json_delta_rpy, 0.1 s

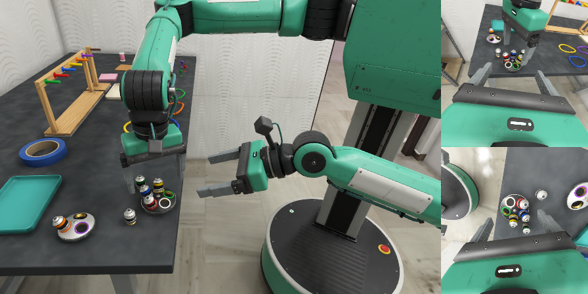R 591 -420 72, 0 0 -100, 84 -54 0, 100. L 548 -311 107, 32 -86 -40, -94 -35 0, 98. Camera 924 -87 471, -73 -39 -56, -50 87 4

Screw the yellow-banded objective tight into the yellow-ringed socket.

{"left": {"position": {"x": 0.5, "y": -0.5, "z": -0.1}}}
